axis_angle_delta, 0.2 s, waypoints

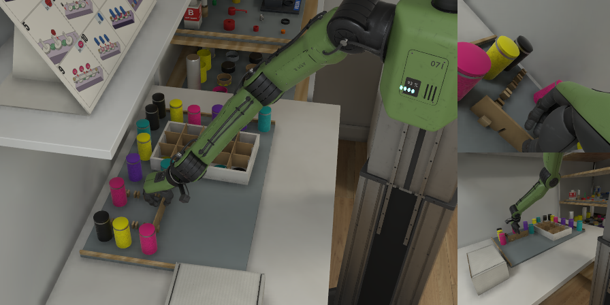R 242 -606 72, -24 -10 -97, 35 -94 1, 13, tips 15 32 125, 24 60 125, 6 61 125, -10 40 66. Base. Camera 1146 170 1293, -64 -39 -66, -52 85 0

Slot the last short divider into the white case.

position: 0.0 0.0 -1.2; rotation: 0.96 -0.27 0.01 1.1; gripper: 1.3; thumb: -0.1 0.1 0.0; index: 0.0 0.0 0.0; middle: 0.0 0.0 0.0; ring: 0.0 0.0 0.0
base: 0.0 0.0 0.0
